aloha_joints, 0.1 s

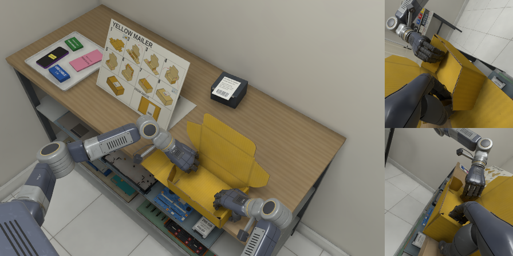R joints 18 58 -32 54 75 -92 -71, 583 -90 894, 0 19 -98, 4 98 19, 43, tips 15 21 124, 21 78 125, 4 80 125, -12 82 121, -28 77 109. L joints 32 74 -75 61 98 -63 -82, 635 115 902, 40 -3 -92, 7 100 0, 0, tips 15 -40 123, 20 -52 125, 4 -51 124, -13 -50 121, -28 -48 109. Torso joints 532. Base. Camera 96 -355 2011, 48 40 -78, 64 -77 0
[0.565, 1.294, -1.304, 1.069, 1.718, -1.106, -1.438, 0.00, 0.015, -0.040, 0.123, 0.020, -0.052, 0.125, 0.004, -0.051, 0.124, -0.013, -0.050, 0.121, -0.028, -0.048, 0.109, 0.308, 1.011, -0.557, 0.942, 1.306, -1.614, -1.235, 0.44, 0.015, 0.021, 0.124, 0.021, 0.078, 0.125, 0.004, 0.080, 0.125, -0.012, 0.082, 0.121, -0.028, 0.077, 0.109, 0.532, 0.000, 0.000, 0.000]

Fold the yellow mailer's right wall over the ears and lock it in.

[0.560, 1.291, -1.304, 1.056, 1.721, -1.110, -1.441, 0.00, 0.021, -0.068, 0.109, 0.019, -0.031, 0.114, 0.005, -0.046, 0.122, -0.012, -0.048, 0.120, -0.028, -0.047, 0.108, 0.299, 1.029, -0.587, 0.945, 1.262, -1.620, -1.207, 0.32, 0.015, 0.029, 0.123, 0.021, 0.071, 0.125, 0.004, 0.076, 0.125, -0.012, 0.081, 0.122, -0.028, 0.074, 0.109, 0.531, 0.000, 0.000, 0.000]
